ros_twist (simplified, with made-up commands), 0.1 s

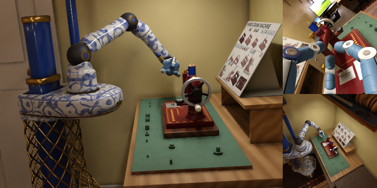R 434 215 212, 39 -92 1, -26 -12 -96, 19, tips 0 -17 147, 15 9 147, -15 9 147. Base. Camera 971 -1300 482, -41 88 -23, 91 41 -7

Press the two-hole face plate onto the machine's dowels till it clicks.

finished: true
